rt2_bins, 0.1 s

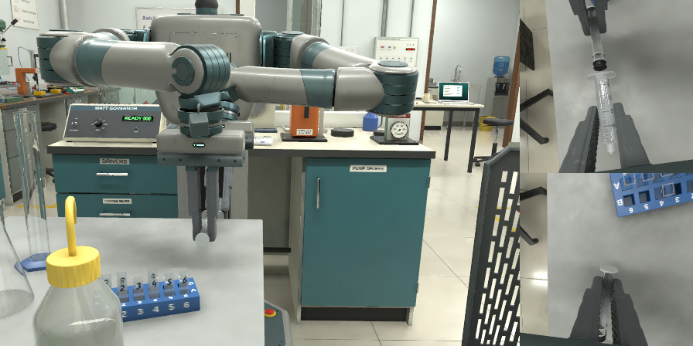R 692 55 59, -6 1 -100, -7 -100 0, 12. L 549 64 62, 49 -3 -87, -7 -100 0, 20. Base. Camera 1373 129 324, -97 2 -24, 2 100 1

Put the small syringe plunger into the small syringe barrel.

0 126 128 128 127 128 127 255 128 128 128 128 128 128 254 128 128 128
